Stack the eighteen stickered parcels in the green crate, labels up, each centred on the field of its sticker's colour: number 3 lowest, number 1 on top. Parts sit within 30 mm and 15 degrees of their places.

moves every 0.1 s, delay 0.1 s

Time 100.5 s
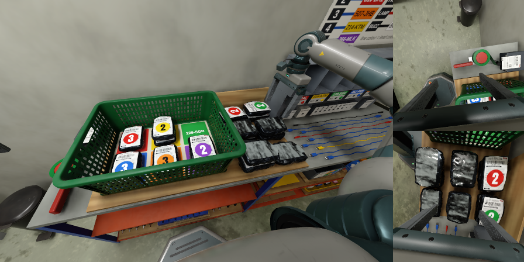C546 R601604379500600499479500598128e646551308 L367581284500600500480500598128e336545212 E482546

R505533500
hold
hold
hold
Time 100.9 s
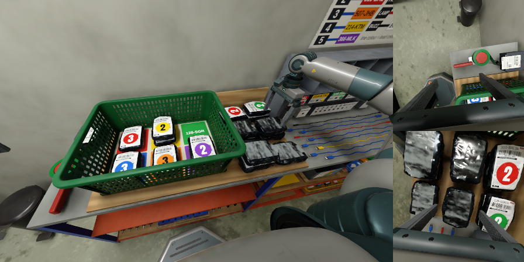C546 R603615380500600500476500597128e647553307 L367581284500600500480500598128e336545212 E482546

R500499499
R500502499
R498514499500501500500
R496527498500503500500
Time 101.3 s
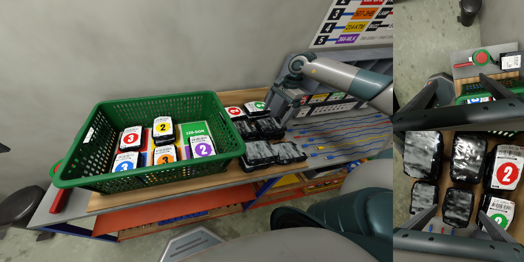C546 R603616380500600500476500597128e647553307 L367581284500600500480500598128e336545212 E482546

R496536498
R497538499
R499535499
R500531499
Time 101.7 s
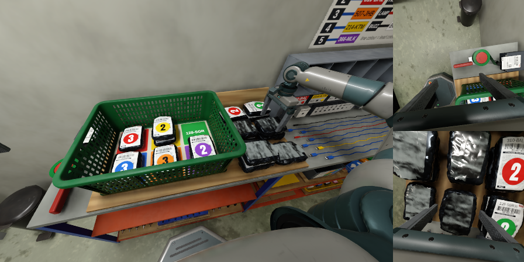C546 R602627380500600500479500598128e646556307 L367581284500600500480500598128e336545212 E482546

R500520499
R500510499
hold
hold
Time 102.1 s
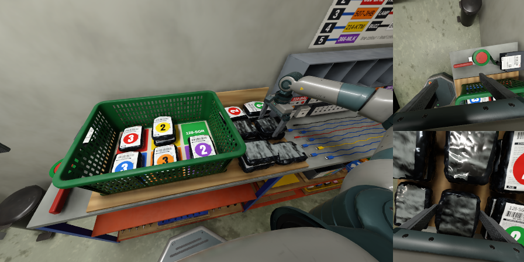C546 R602634380500600500479500598128e646557308 L367581284500600500480500598128e336545212 E482546

hold
R500499499500500500460
R500499499500500500460
R500499499500500500460
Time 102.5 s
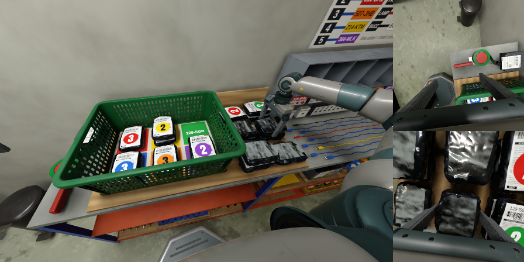C546 R602634380500600500479500598114e646557308 L367581284500600500480500598128e336545212 E482546

R500499499500500500490
R500487499500500500490 L510497503501500498500
R500465499500500500490 L527492511501500494500
R499444499 L544487518502500490500
R498431499500500501500 L553484523503500487500e503490531
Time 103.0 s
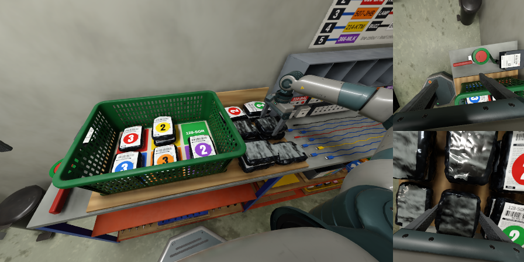C546 R602629379500600500479500598114e646556307 L372579286504600501480500598128e336544216 E482546

R491431496499500505500 L556483524503500486500e504488531
R482435493498500511500 L557482524503500485500
R472444489497500517500 L557482524503500485500
R466454487496500521500 L557482524503500485500
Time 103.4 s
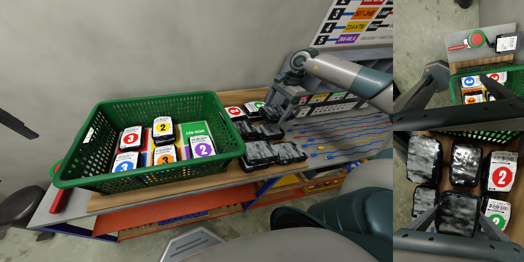C546 R598607378493600499479500598114e647552307 L391574295519598504480500598128e338541227 E482546

R463462486495500523500 L557482524503500485500
R461466486495500524500 L557482524503500485500
R461467485495501524500e503496496 L556482524504500485500e509496532
R461466485495501524500 L556481524504500485500e509495530
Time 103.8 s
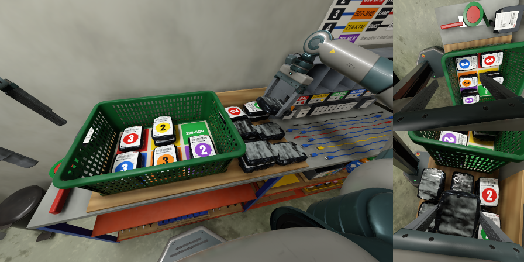C546 R586594374467594493479500598114e647551305 L410568303535593506480501598128e340539238 E482546

R462465485495500524500 L556481524504500485500
R462465485495500524500 L556481524503500485500
R462465486495500524500 L556481525503500485500
R462465486495501524500 L556481525503500485500
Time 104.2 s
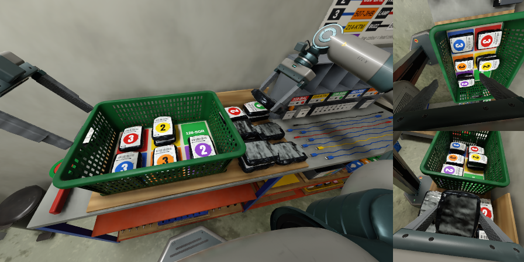C546 R573584369443581488479500598114e648551303 L429562312550586509480501598128e344538249 E482546

R463465486495500525500 L556481524504500486500e514500533
R463465485495500525500 L555481523504500486500e515500532
R464464485495500525500 L555480523504500485500e516502532
R464463486495501524500 L555480524503500485500e518504534
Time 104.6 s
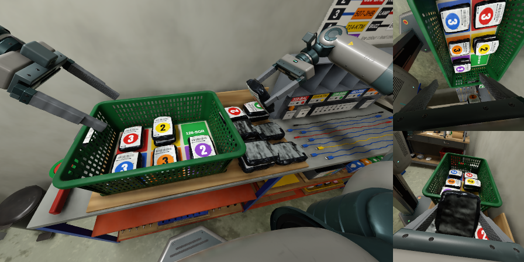C546 R561572365422561484480499598114e650552301 L448556320563577512481500598128e349538260 E482546

R464463487495501524500 L555480524503500485500
R464463486495501524500 L554480524503500485500
R465464486495500524500 L554479524504499485500
R466463486495500524500 L554479524504499485500
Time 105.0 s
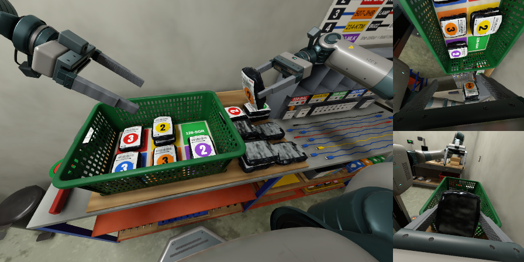C546 R549560361409537482480499598114e651553299 L467549329575565514481501598128e356539272 E482546

R466463487495500524500 L554480523504500486500
R466463487495501525500 L554480523503500485500e527508534
R467463486495501525500 L554479524503500485500
R468463486495501524500 L554479523503499485500
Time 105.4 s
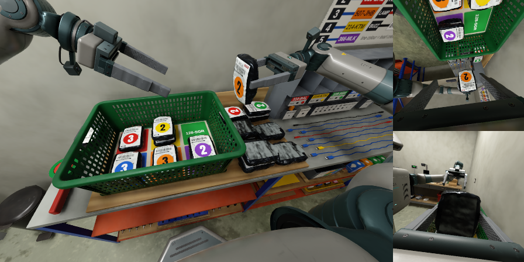C546 R537548356402509481480499598114e650555300 L486543337584551516481501598128e365541284 E482546

R468463486495500524500 L553481523503499486500
R468463487495500524500 L553484521503499487500
R472467489495500522500 L551491519503500490500
R478473491496500517500 L550499515502500493500
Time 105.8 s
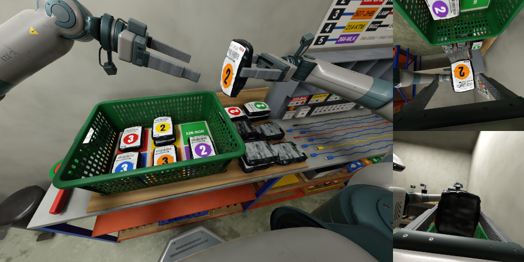C546 R527536352404481481481499598114e648557303 L504537345591537518481501598128e376544294 E482546

R486482493497500511500 L545506511
L540509507
L534510505e524497515
Re499498503 L531510504
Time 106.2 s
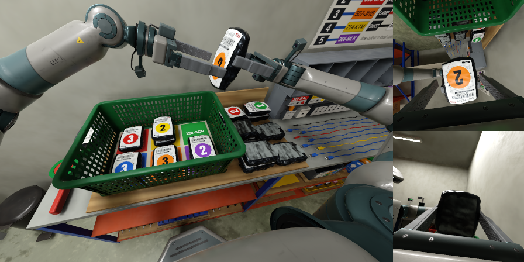C547 R522531351407468482481500598114e647559305 L519539350593533518481501598128e386544301 E482546

L524508503
L514504501
hold
hold
